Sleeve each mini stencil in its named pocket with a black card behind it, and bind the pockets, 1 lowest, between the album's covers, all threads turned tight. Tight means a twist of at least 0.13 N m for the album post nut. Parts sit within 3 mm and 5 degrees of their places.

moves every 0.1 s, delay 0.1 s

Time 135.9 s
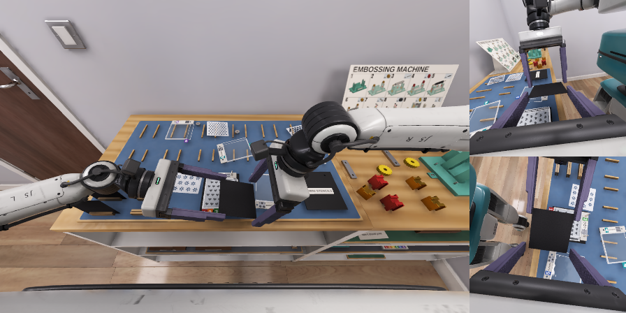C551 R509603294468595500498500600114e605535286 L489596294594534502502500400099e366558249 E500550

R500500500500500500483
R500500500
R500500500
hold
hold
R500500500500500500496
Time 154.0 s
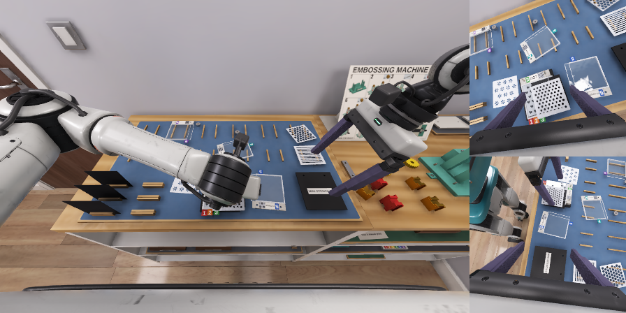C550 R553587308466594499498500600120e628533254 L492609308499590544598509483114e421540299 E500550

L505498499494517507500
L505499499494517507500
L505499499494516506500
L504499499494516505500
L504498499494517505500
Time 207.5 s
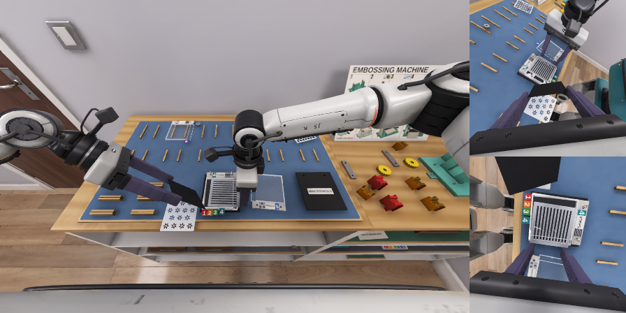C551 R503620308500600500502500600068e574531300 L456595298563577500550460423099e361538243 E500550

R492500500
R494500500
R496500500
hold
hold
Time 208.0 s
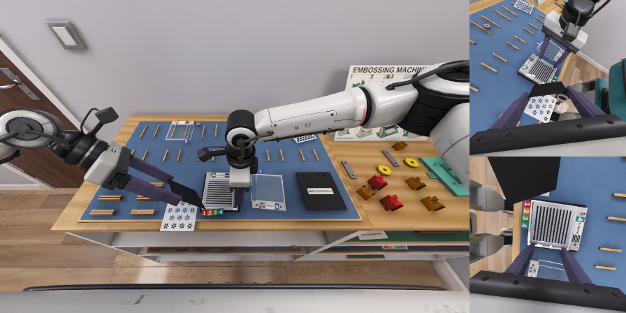C551 R499620308500600500501500600068e570531301 L456595298563577500550460423099e361538243 E500550

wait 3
R500497500
R501493500
R502486500500499500500
R503481499500497500500
R504481498499493500500
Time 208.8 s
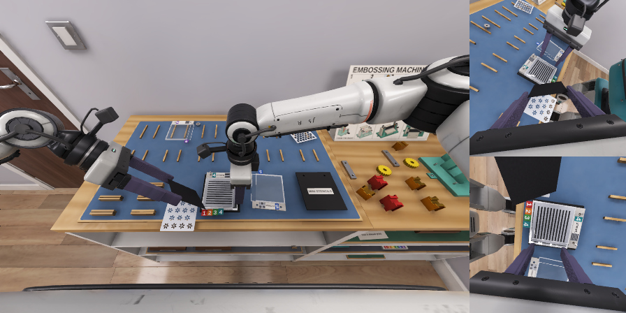C551 R499615308500600500500500600068e571530301 L456595298563577500550460423099e361538243 E500550

R506485497499488500540e507488497
R508491496498484500540e509492497
R510496495498482500540
R510499495498482501540
R510499495498481501530
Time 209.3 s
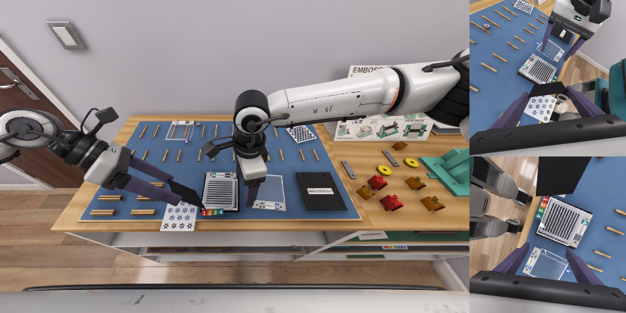C551 R503609306499600497473503596106e576525299 L456595298563577500550460423099e361538243 E500550

R511499495497481501500
R511499494497482501500
R511499494498482501500
R510499495498481501500
R510499495498481501500
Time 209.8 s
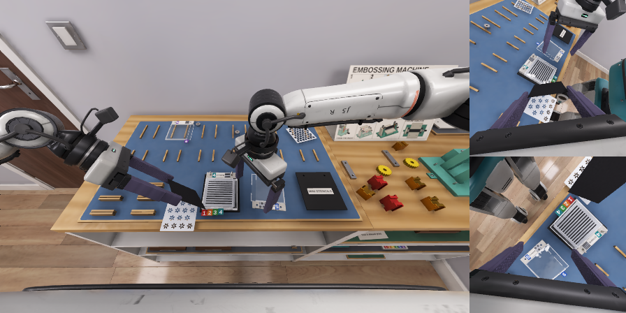C551 R509609303499600493441505580125e582527297 L456595298563577500550460423099e361538243 E500550

R511499495498482502500
R511499495498482502500
R511499495498481502500
R510499495498481502500
R510499495498482502500
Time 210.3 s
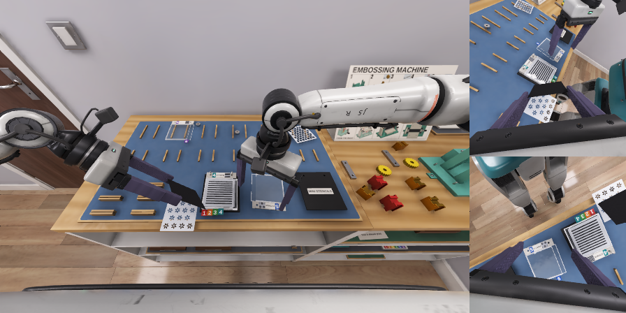C551 R515608301498599488416505554125e588529295 L456595298563577500550460423099e361538243 E500550

R510499495498482502500
R511499495498482502500
R511500495498482503500e511500494
R510501495498482503500
R508503496499486502500
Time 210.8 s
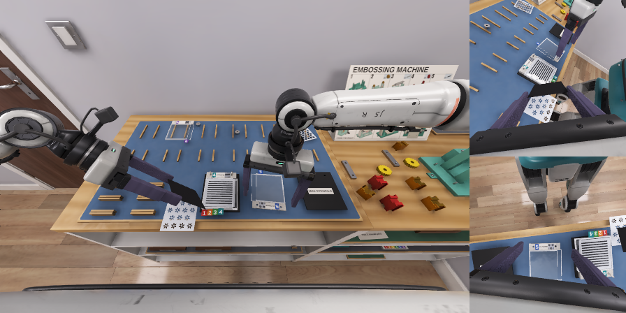C551 R520608298498599485403502525125e594530292 L456595298563577500550460423099e361538243 E500550

R505506497499490501500
R503508498499494501500
R501507499
R501504500
hold
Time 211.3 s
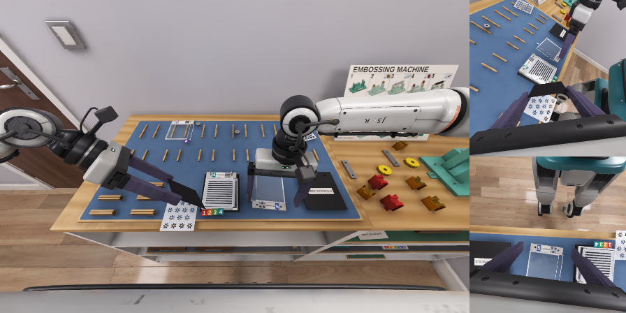C551 R523611297498598483400500508125e596532291 L456595298563577500550460423099e361538243 E500550

hold
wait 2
R499505500
R499511500
R500518500
R500522500
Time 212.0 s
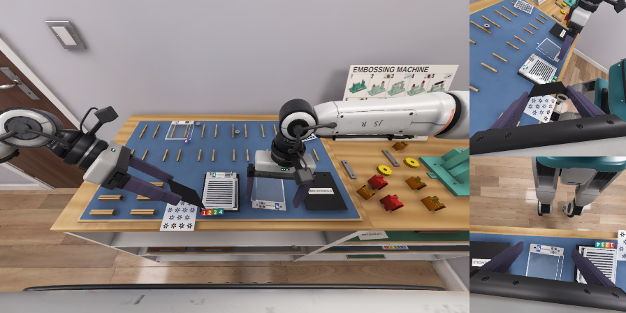C550 R523613297498598483400500508125e596533292 L456595298563577500550460423099e361538243 E500550

R500521500
R500517500
R500510500
R500505500
R500502500
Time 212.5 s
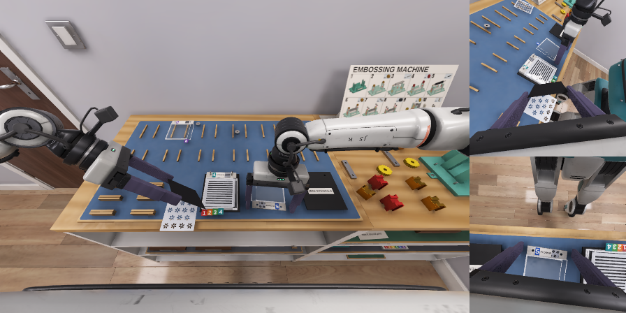C551 R523623297498598483400500508125e595538292 L456595298563577500550460423099e361538243 E500550

hold
R500500500500500499478
hold
R500500500
hold
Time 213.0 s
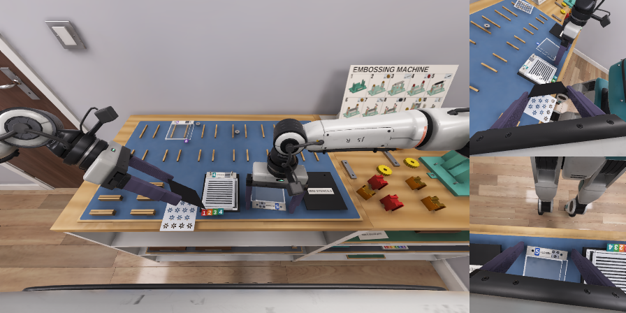C551 R523623297499598483400501508113e595538292 L456595298563577500550460423099e361538243 E500550

hold
hold
R501497500500500500496 L497500500
R500493500 L492500500
R499488500500502500500 L486500500
R498484501500504500500 L482500500
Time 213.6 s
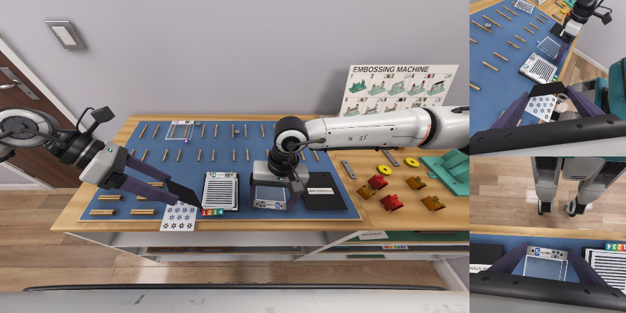C551 R523621297499598483400501509106e595538292 L453595298563577500550460423099e361537242 E500550

R497486503501509499500e497490501 L480500500
R495490504501513498500e494490503 L481500499500501500500
R493495505502516497500 L485500499
R493498506502518497500 L490501500
R494499505502518498500
